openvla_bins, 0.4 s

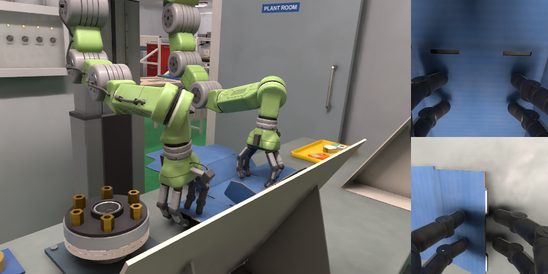R -44 169 728, 8 90 42, -64 37 -67, 30, tips 18 -23 146, 18 23 147, -18 23 146, -18 -23 146. L 155 121 960, -13 97 19, 76 22 -61, 70, tips 18 42 146, 18 -43 146, -18 -43 147, -18 43 147. Base. Camera 1269, 5 -96 -27

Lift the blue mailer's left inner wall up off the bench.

138 124 138 128 126 127 60 128 128 128 128 128 128 128 128 128 128 128 128 128 128 128 128 128 128 110 128 129 129 128 128 128 128 128 128 128 128 128 128 128 128
